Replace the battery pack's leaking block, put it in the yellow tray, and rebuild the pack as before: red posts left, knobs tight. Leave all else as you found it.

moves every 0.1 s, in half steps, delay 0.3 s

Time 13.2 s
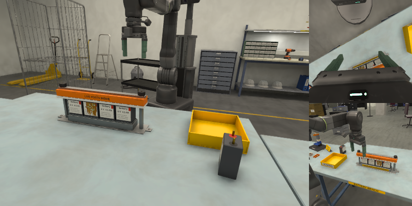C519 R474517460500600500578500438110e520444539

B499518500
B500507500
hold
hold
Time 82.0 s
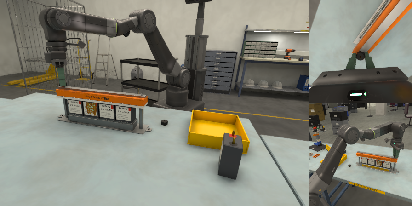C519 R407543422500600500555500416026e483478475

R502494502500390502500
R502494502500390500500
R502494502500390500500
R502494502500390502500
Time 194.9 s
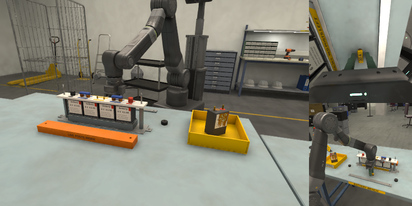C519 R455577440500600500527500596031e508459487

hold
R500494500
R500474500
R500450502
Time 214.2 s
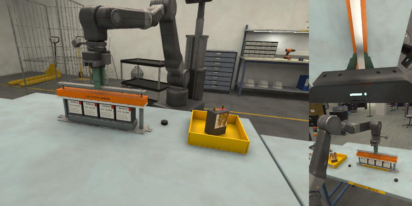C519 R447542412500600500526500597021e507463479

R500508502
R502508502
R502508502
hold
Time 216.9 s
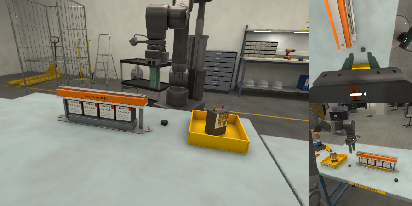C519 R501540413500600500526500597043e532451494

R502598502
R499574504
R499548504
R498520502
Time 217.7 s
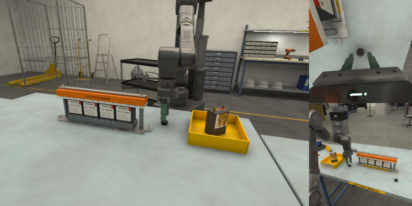C519 R510572413500600501526499597043e534456482

hold
R498498502
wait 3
R500512502
R500526502
R500530502
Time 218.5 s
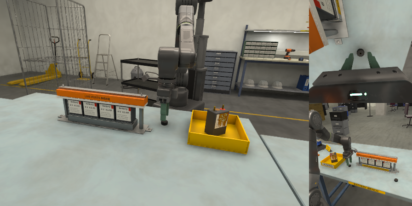C519 R510572413500600500526500597043e533456482

R500524502
R501514504
hold
hold
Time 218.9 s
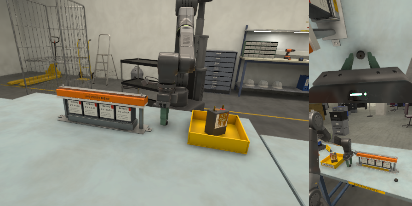C519 R510577413500600500526500597043e533457479

hold
R500498502500500500460
R500498502500500500460
R498498502498500500460
R498498502498500500462
hold
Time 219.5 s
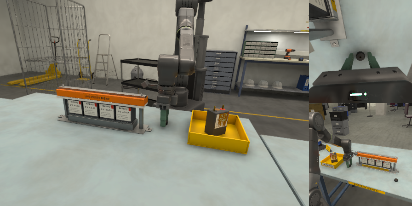C519 R510578413500600500526500597043e533458478

hold
R500486502500494500500
R500462502500482500500
R500432502500462500500
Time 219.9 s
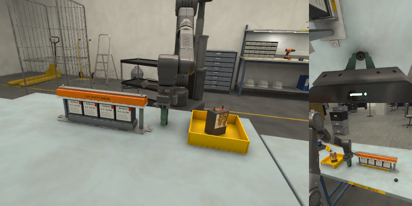C519 R510578413500600500526500597026e533458479

R500408502500442500500
R498394500500430500500
R491392497500426500500
R474400490500424500500
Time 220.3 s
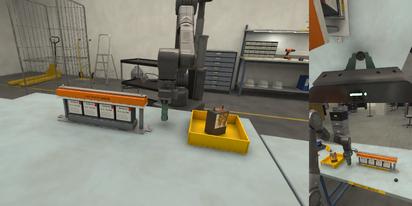C519 R510570413500600500511500599026e534456483

R452412479500424500500
R433436468502426500500
R417462458500426500500
R421486461500434500500
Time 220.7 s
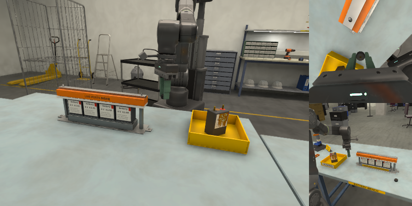C519 R507547412500600500458500591026e534451492

R441504472500450500500
R465508485498468502500
R487504496
hold
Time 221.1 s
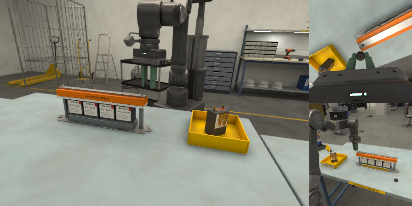C519 R491538403501600500417500556026e528455485

R500500502500500500500
R500500502
R500502502
R501506504
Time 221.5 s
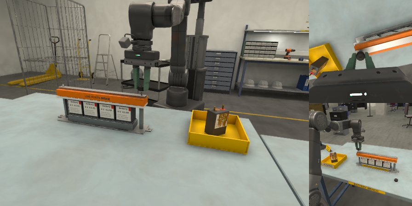C519 R487539401500600500410500544026e526457482

R500510502
R500512502
R500512502
R500512502
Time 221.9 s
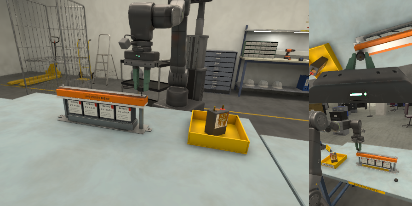C519 R487540401500600500410500544026e526457482

R500508502
hold
hold
R500502502500530500500
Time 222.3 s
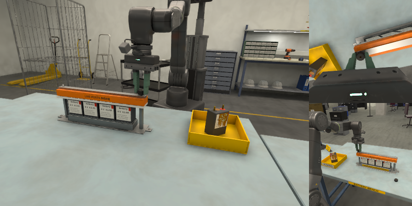C519 R487543401500600500410500544026e525457481

R500502502500564500500
R500502502500588500500
R500502502500604500500
R500502502500610500500
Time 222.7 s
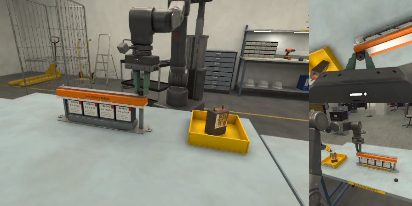C519 R487543401500600500418500557026e525457481

R500502502500610500500
R500502502500610500500
R500502502500612500500
R500502502500612500500
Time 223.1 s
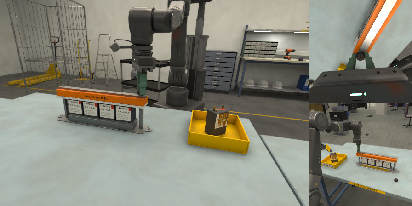C519 R487543401500600500470500595026e525457481

R500502502500610500500
R500502502500610500500
R500502502500612500500
R500502502500612500500
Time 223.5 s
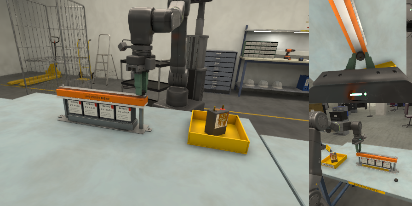C519 R487543401500600500558500581026e525458481

R500502502500610502500
R500502502500610502500
R500502502500612500500
R500502502500612500500
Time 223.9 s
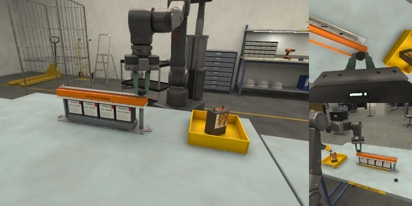C519 R487543401500600500599500512026e525457481

R500502502500610502500
R500502502500610502500
R500502502500612500500
R498502502500612500500
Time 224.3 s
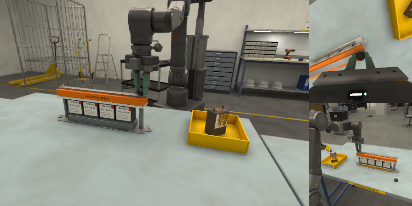C519 R487543401500600500576500435026e525457481

R498502502500610500500
R500502502500610500500
R500502502500612500500
R500502502500612500500
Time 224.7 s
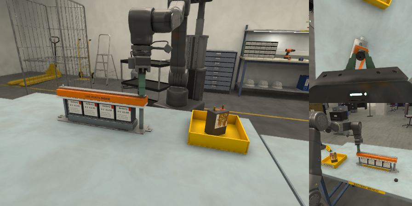C519 R487543401500600500504500400026e525457481

R500502502500610500500
R500502502500610500500
R500500502500608500500
R500500502500596500500
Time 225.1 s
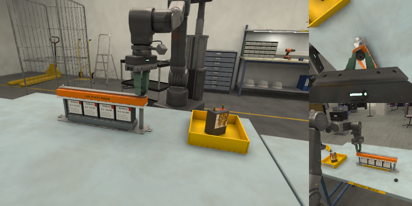C519 R487543401500600500437500422026e525457481

R500500502500578500500
R500500502500546500500
hold
hold
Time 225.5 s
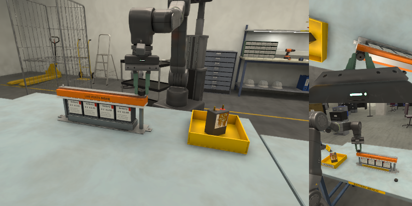C519 R487543401500600500400500496026e525457481

hold
R500500502500500500510
hold
hold
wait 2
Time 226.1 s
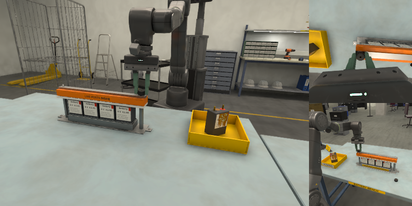C519 R487543401500600500400500510026e525457481

R501498504
R501498504500482500500
R500498502500454500500
R500498502500426500500
R500498502500404500500
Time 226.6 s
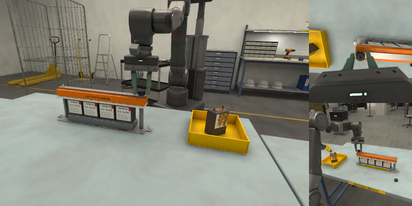C519 R487544401500600500400500509036e525457481

R501498504500394500500
R500498502500390500500
R500498502500390500500
R500498502500390500500
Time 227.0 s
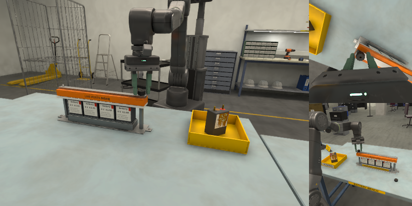C519 R487543401500600500409500459036e525457481

R499498504500390500500
R498498502500390500500
R500500502500390500500
R500500502502392500500
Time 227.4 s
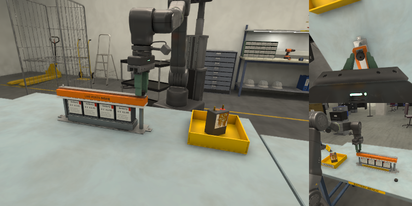C519 R487543401499600500468500405036e526457481

R501498504502392500500
R500498502500390500500
R500498502500390500500
R500498502500390500500
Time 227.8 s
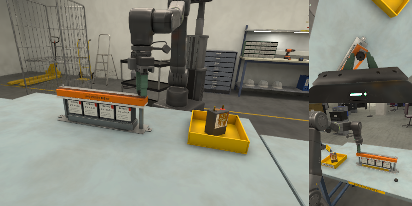C519 R487544401500600500548500412036e525457481

R500498502500390500500
R501498504500390500500
R501498504500390500500
R500498502500390500500
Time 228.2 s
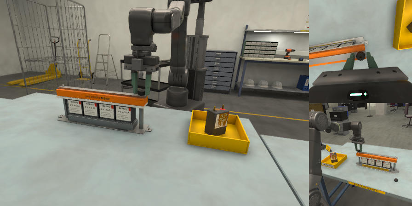C519 R487543401500600500597500476036e525457481

R500498502500390500500
R500498502500390500500
R500498502500390500500
R500498502500390500500
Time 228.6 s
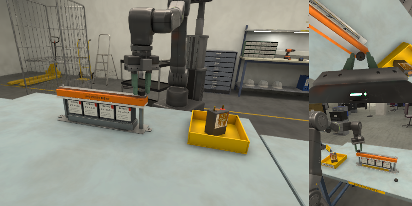C519 R487543401500600500583500556036e525457481

R500498502500390500500
R500498502500390500500
R501498504500392500500
R501498504500392500500
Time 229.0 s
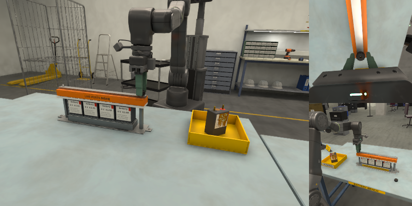C519 R487543401500600500515500599036e525457481

R500498502500398500500
R500500502500412500500
R500500502500440500500
R500498502500472500500
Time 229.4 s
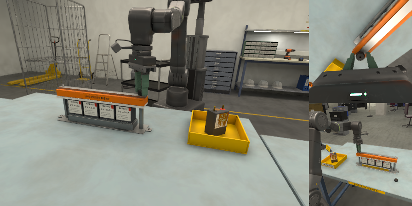C519 R487543401500600500438500578036e525457481

hold
hold
R500498502498502500464
hold
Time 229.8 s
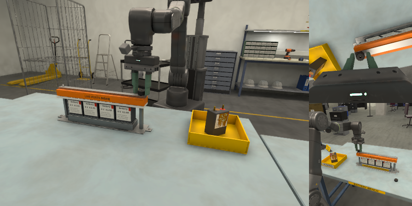C519 R487543401500600500409499542036e525457481

R501498504500500500500
hold
hold
hold
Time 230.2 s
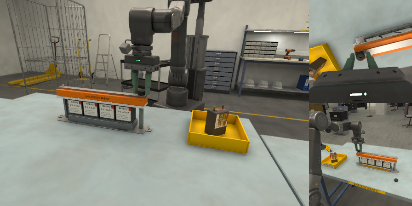C519 R487543401500600500409500542036e525457481

R500498502500506500500
R500498502500530500500
R500498502500560500500
R500498502500586500500
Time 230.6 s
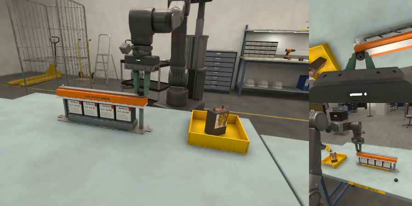C519 R487543401500600500410500543026e525457481

R500498502500602500500
R500498502500608500500
R500498502498610500500
R500498502498610500500
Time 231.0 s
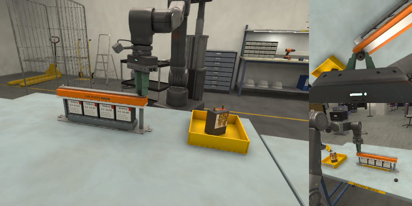C519 R487543401500600500442500581026e525457481

R500498502500610500500
R500498502500610500500
R500498502500610500500
R500498502500610500500
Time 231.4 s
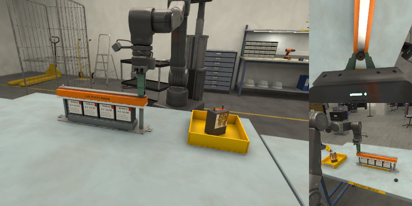C519 R487543401500600500520500598026e525457481

R500498502500610500500
R500498502500610500500
R500498502500610502500
R500498502500610502500
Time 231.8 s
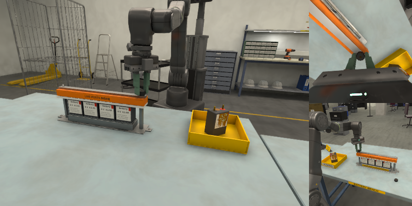C519 R487543401500600500586500551026e525457481

R500498502500610502500
R500498502500610502500
R500498502500610502500
R500498502500608502500
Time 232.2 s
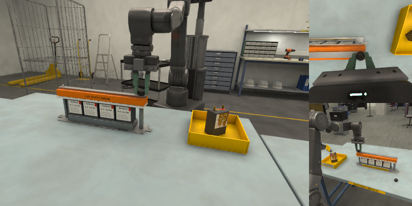C519 R487543401500600500596500471026e525457481

R500498502500608500500
R500498502500610500500
R500498502500610500500
R500498502500610500500
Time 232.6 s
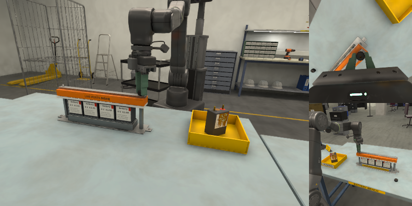C519 R487543401500600500544500410026e525457481

R500500502500610500500
R500498502500610500500
R500498502500610500500
R500498502500610500500
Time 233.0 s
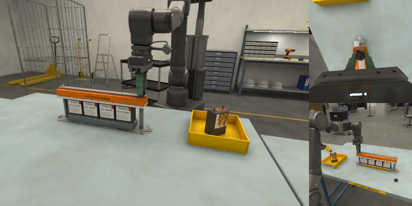C519 R487543401500600500464500407026e525457481

R500498502500608500500
R500498502500594500500
R500498502500576500500
R500498502500544500500
